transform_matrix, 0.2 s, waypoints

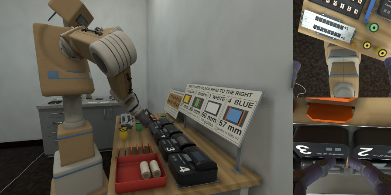R 327 -423 89, 60 -24 -77, 37 93 0, 18, tips 0 -18 146, 0 17 146. L 347 -3 363, 0 0 -100, 0 -100 0, 126, tips 0 75 146, 0 -74 147. Base. Camera -46 -898 367, 54 83 -16, 84 -55 -1
right matrix: -0.712 0.372 0.595 0.327 0.288 0.928 -0.235 -0.423 -0.640 0.004 -0.768 0.089; gripper: 0.018; thumb: 0.000 -0.018 0.146; index: 0.000 0.017 0.146
left matrix: 1.000 0.000 -0.002 0.347 0.000 -1.000 0.001 -0.003 -0.002 -0.001 -1.000 0.363; gripper: 0.126; thumb: 0.000 0.075 0.146; index: 0.000 -0.074 0.147
base: 0.000 0.000 0.000

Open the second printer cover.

right matrix: -0.712 0.369 0.598 0.327 0.288 0.929 -0.231 -0.423 -0.641 0.008 -0.768 0.089
left matrix: 1.000 0.000 -0.001 0.348 0.000 -1.000 0.000 -0.001 -0.001 0.000 -1.000 0.363
base: 0.039 0.068 0.001
